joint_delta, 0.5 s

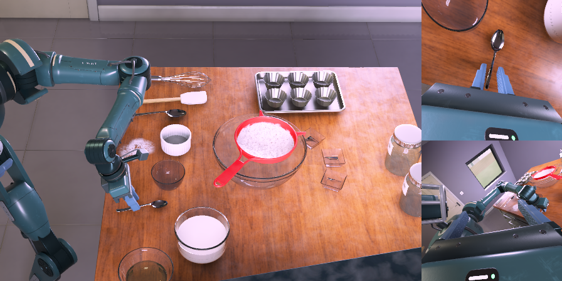R joints 62 24 -12 102 -56 84 -4, 382 -78 360, -26 96 -7, 91 22 -35, 110. L joints 91 43 -92 104 -108 97 114, 496 226 30, 21 27 -94, 81 -59 2, 24. Torso joints 362. Camera 1490 -530 1442, -50 52 -69, 72 70 1

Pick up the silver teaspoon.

L486499493500486487505500
